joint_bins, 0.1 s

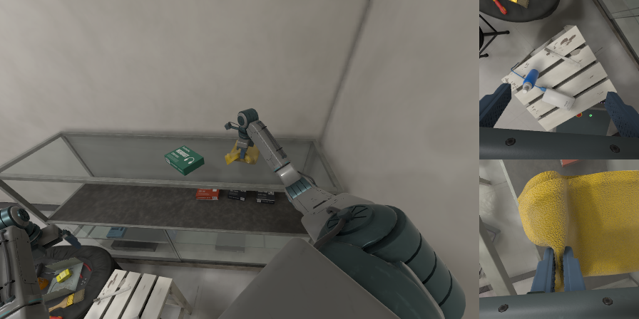R joints 35 38 85 37 -113 -36, 617 -526 1101, 13 0 -99, 53 -84 7, 9. L joints 44 0 63 0 -107 0, 724 239 991, 0 0 -100, 0 -100 0, 110. Torso joints 894. Camera 119 -59 1617, 58 -52 -62, -67 -75 0

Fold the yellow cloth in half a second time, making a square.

136 129 117 128 128 121 11 128 128 128 128 128 128 255 128
